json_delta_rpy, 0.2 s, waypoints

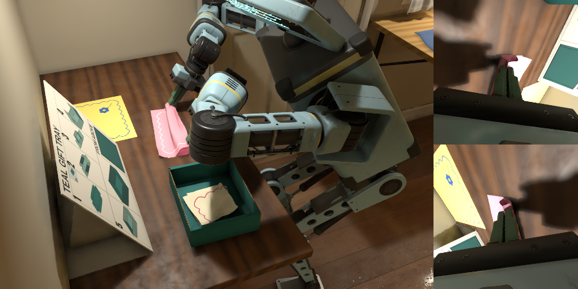R 501 -144 41, 55 14 -82, -80 -20 -57, 2. L 449 59 43, 56 14 -82, 79 20 57, 2. Base. Camera 473 998 823, -8 -76 -65, -100 9 2

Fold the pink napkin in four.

{"right": {"position": {"x": -10.0, "y": -3.1, "z": -7.3}, "rotation": {"roll": 0.5, "pitch": -2.4, "yaw": 0.0}, "grip": 0.00}, "left": {"position": {"x": -10.2, "y": -2.1, "z": -6.3}, "rotation": {"roll": 0.5, "pitch": -2.4, "yaw": 0.0}}, "base": {"forward": -0.1, "left": 0.1, "turn_left": 0.0}}
